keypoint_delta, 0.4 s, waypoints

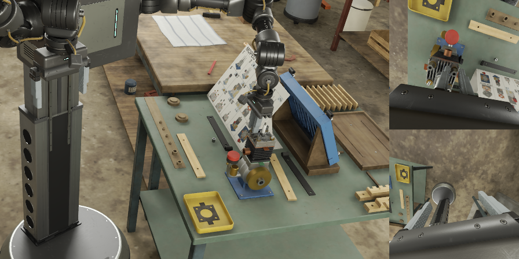R -209 695 1076, 0 100 0, -71 0 -70, 110. L 364 1040 1556, 0 100 0, -36 0 93, 21. Base. Camera 2086, 9 57 82, 99 -15 0

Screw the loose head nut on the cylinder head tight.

R500500500 L501499500473500471524501529 B500500500
